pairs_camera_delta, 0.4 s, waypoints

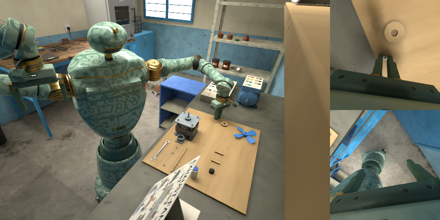R -402 -25 582, -3 83 56, -86 26 -44, 110. L 316 44 1044, -3 83 56, -86 26 -43, 12. Base. Camera 633, 3 -83 -56

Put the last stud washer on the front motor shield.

R: position x=+0 y=+0 z=+0 | L: position x=-115 y=-47 z=-86 rotation rx=+0.1 ry=+0.1 rz=+0.0 grip=-3 | base forward=+0 left=+0 turn_left=+0.0
